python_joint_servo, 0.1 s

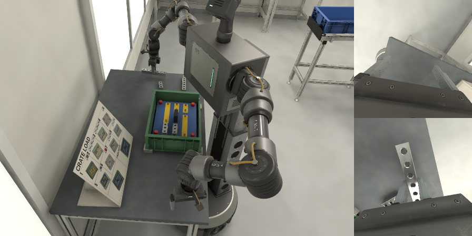R joints 84 114 -128 106 -48 -9 -64, 108 -647 57, 0 -1 -100, -61 -79 0, 25. L joints 95 59 -124 121 -63 -13 -139, 390 390 112, 0 0 -100, 96 -30 0, 110. Torso joints 871. Base. Camera 701 826 1096, -35 -64 -68, -90 44 5
right.servo_j([1.472, 1.988, -2.226, 1.856, -0.835, -0.158, -1.120])
right.gripper.move(0.025)
left.servo_j([1.652, 1.024, -2.158, 2.107, -1.097, -0.219, -2.425])
left.gripper.move(0.110)
torso.move(0.871)
base.move(0.000, 0.000, 0.000)

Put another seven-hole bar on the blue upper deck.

right.servo_j([1.462, 1.994, -2.203, 1.865, -0.850, -0.155, -1.117])
right.gripper.move(0.001)
